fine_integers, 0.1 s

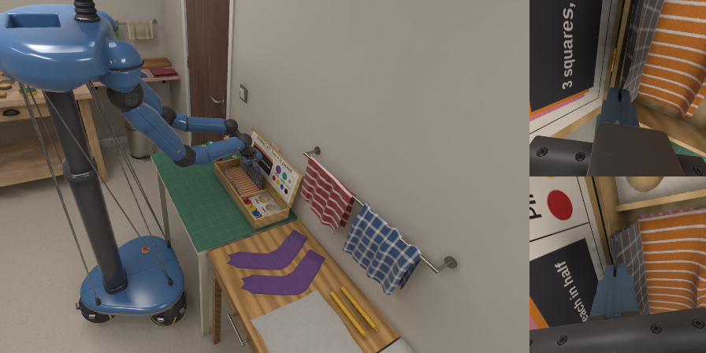R 677 -142 129, 42 0 -91, -91 1 -42, 2. L 679 16 129, 42 0 -91, -91 1 -42, 3. Base. Camera -56 -1277 1108, 45 66 -60, 86 -50 10
67712,-14169,12899,-19668,19904,-4378,232,67859,1589,12878,-19710,19875,-4341,270,0,0,0

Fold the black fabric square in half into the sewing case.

66739,-14163,11893,-19666,19903,-4381,0,66915,1560,11886,-19702,19878,-4348,579,6,16,0
